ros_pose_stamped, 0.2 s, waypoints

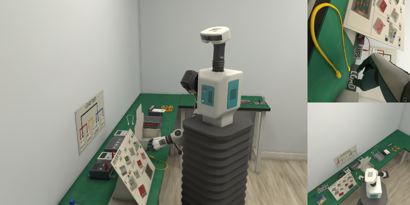R 169 -385 66, 14 -83 -54, 99 9 12, 9, tips 15 30 125, 15 63 125, 6 44 75, -10 40 66, -21 39 59. Base. Camera 1242 943 920, -61 -73 -30, -76 65 -1
pose: {position: {x: 0.1694, y: -0.3851, z: 0.0657}, orientation: {x: 0.613, y: 0.629, z: -0.282, w: 0.386}}
gripper: {position: 0.0086}
thumb: {thumb_x: 0.0150, thumb_y: 0.0298, thumb_z: 0.1247}
index: {index_x: 0.0154, index_y: 0.0631, index_z: 0.1252}
middle: {middle_x: 0.0065, middle_y: 0.0438, middle_z: 0.0748}
ring: {ring_x: -0.0098, ring_y: 0.0401, ring_z: 0.0664}
little: {little_x: -0.0207, little_y: 0.0393, little_z: 0.0594}
base: {forward: 0.0000, left: 0.0000, turn_left: 0.000}

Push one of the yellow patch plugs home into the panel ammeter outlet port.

pose: {position: {x: 0.1581, y: -0.3783, z: 0.0558}, orientation: {x: 0.582, y: 0.643, z: -0.314, w: 0.387}}
thumb: {thumb_x: 0.0152, thumb_y: 0.0299, thumb_z: 0.1248}
index: {index_x: 0.0149, index_y: 0.0631, index_z: 0.1253}
middle: {middle_x: 0.0064, middle_y: 0.0437, middle_z: 0.0748}
ring: {ring_x: -0.0099, ring_y: 0.0401, ring_z: 0.0666}
little: {little_x: -0.0204, little_y: 0.0393, little_z: 0.0593}
base: {forward: 0.0007, left: 0.0000, turn_left: -0.001}
